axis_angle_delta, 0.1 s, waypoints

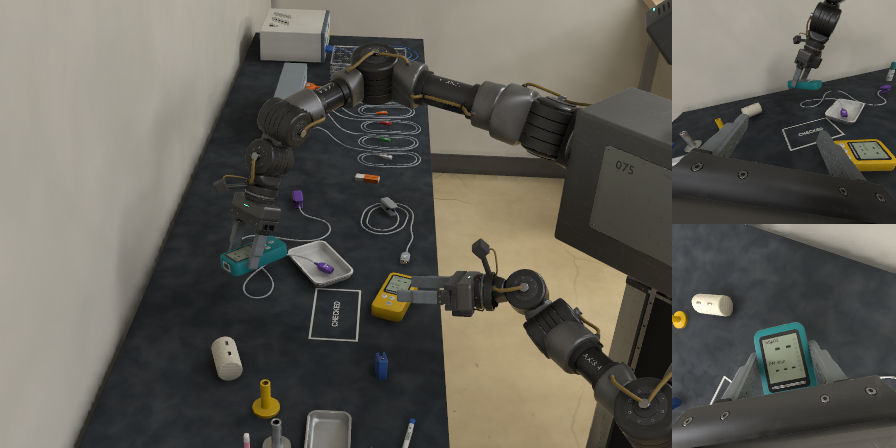R 547 -616 103, 43 10 -90, -7 -99 -14, 65. L 413 -277 152, 52 -83 -19, -83 -44 -34, 95. Camera 1349 556 1075, -56 -63 -53, -75 66 2

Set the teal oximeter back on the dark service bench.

right position: 1.0 -4.9 -1.0; rotation: -0.33 -0.04 0.94 13.0; gripper: 5.5
left position: 0.0 0.0 -0.1; rotation: -0.14 -0.19 -0.97 0.8
